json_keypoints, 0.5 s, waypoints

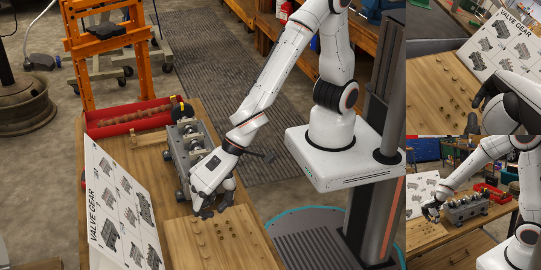R 542 254 48, 0 0 -100, 95 30 0, 2, tips 24 49 154, 26 83 156, 9 61 105, -14 57 93, -30 55 85. Base. Camera 758 1172 958, -17 -81 -56, -97 24 -5
{"arm": {"points": [542.7, 254.3, 167.7, 532.1, 250.8, 47.7, 552.8, 257.4, 47.7], "thumb": [24.4, 49.0, 154.1], "index": [25.6, 82.8, 156.4], "middle": [8.8, 61.4, 104.8], "ring": [-14.0, 57.4, 93.2], "little": [-30.3, 55.4, 84.6]}, "base": [0.0, 0.0, 0.000]}

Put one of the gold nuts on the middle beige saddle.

{"arm": {"points": [543.9, 257.3, 157.0, 533.9, 252.6, 37.1, 553.4, 262.2, 37.0], "thumb": [24.3, 49.7, 153.9], "index": [25.7, 84.0, 156.4], "middle": [8.2, 61.5, 105.4], "ring": [-14.2, 57.2, 93.0], "little": [-29.2, 55.5, 84.7]}, "base": [0.0, -0.1, 0.000]}
